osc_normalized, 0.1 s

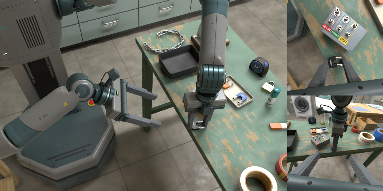R 506 339 126, 27 80 -54, 95 -32 0, 100. L 552 491 15, 0 0 -100, 27 96 0, 44. Camera 979 105 905, -56 23 -80, 38 92 0

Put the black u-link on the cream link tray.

[0.000, 0.000, 0.000, 0.000, 0.000, 0.000, -0.56, 0.001, 0.007, 0.038, 0.000, 0.000, 0.000, 0.46]
